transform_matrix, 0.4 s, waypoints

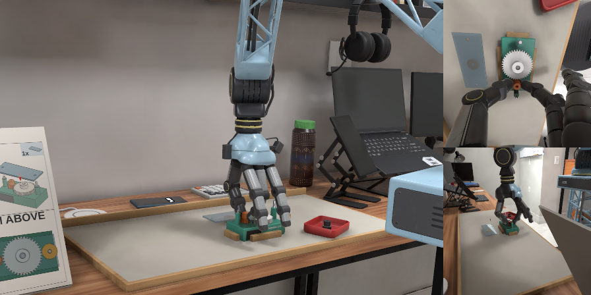R 620 14 75, -5 1 -100, -98 18 5, 14, tips 0 -20 175, 30 97 176, 0 17 177, -30 95 177. Base. Camera -203 962 422, 68 -71 -16, -72 -70 5
matrix: -0.180 -0.983 -0.046 0.620 -0.984 0.180 0.007 0.014 0.002 0.046 -0.999 0.075; gripper: 0.014; thumb: 0.000 -0.020 0.175; index: 0.030 0.097 0.176; middle: 0.000 0.017 0.177; ring: -0.030 0.095 0.177
base: 0.000 0.000 0.000

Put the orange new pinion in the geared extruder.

matrix: -0.172 -0.984 -0.046 0.621 -0.985 0.172 0.007 0.014 0.001 0.047 -0.999 0.102; gripper: 0.035; thumb: 0.000 -0.032 0.175; index: 0.030 0.113 0.167; middle: 0.000 0.029 0.178; ring: -0.030 0.112 0.168
